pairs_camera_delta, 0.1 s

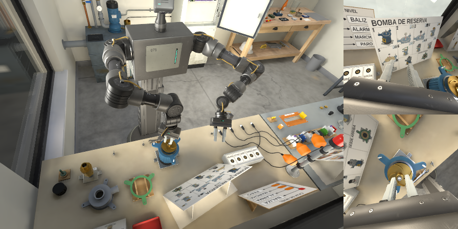R -20 149 999, -9 66 74, -95 -29 14, 24. L 269 141 1000, -9 99 -5, -99 -9 -7, 36. Base. Camera 1082, 11 -64 -76

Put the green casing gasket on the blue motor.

R: position x=-25 y=+11 z=-18 rotation rx=-1.8 ry=-4.5 rz=-8.1 grip=+5 | L: position x=+0 y=+0 z=+0
